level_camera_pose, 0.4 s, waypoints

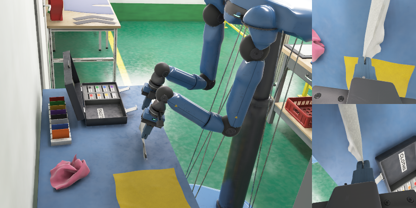R 18 950 1611, -31 95 -1, -95 -31 -2, 2. L 24 949 1363, -32 95 -1, 95 32 3, 2. Base. Camera 1102, 4 50 87, 100 -8 0
R504737653469595499405469498002 L506737591468595499595532503002 B500500500

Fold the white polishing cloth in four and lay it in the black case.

R504734654466594507408466517003 L493734593466594506592534483003
